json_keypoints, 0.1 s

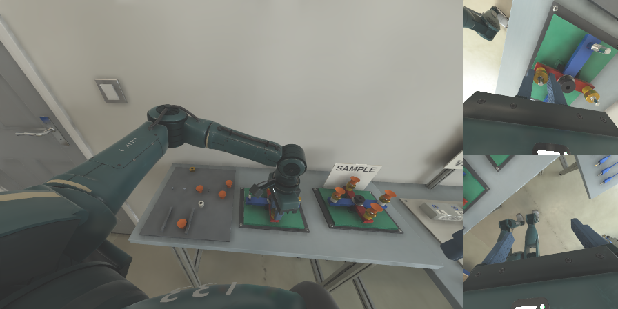R 331 -279 258, 0 0 -100, 0 -100 0, 110. L 420 27 67, 0 0 -100, 86 51 0, 26. Base. Camera 108 36 506, 72 33 -61, 42 -91 0
{"right": {"points": [330.7, -279.5, 377.9, 330.9, -214.5, 257.9, 330.7, -344.5, 257.9]}, "left": {"points": [420.0, 26.8, 187.3, 439.8, 38.3, 67.4, 400.5, 15.0, 67.3]}, "base": [0.0, 0.0, 0.000]}

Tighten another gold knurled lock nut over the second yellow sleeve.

{"left": {"points": [420.0, 26.7, 187.3, 444.2, 40.6, 67.4, 396.1, 12.6, 67.3]}, "base": [-0.2, -0.1, 0.000]}
